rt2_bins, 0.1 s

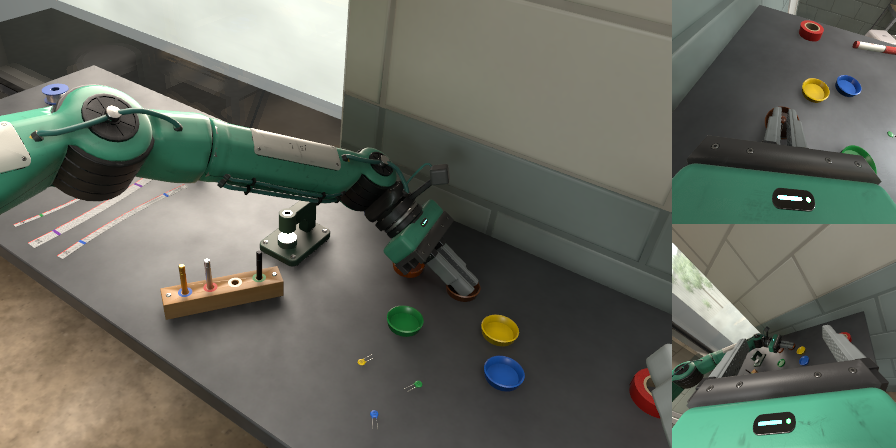R 497 -393 1147, 89 44 -7, 37 -82 -42, 110. L 794 -106 869, 8 -83 -55, -99 -10 1, 9. Camera 140 -308 1471, 66 44 -61, 58 -81 5

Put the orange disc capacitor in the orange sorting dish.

0 128 128 128 128 128 128 0 128 128 128 128 128 128 240
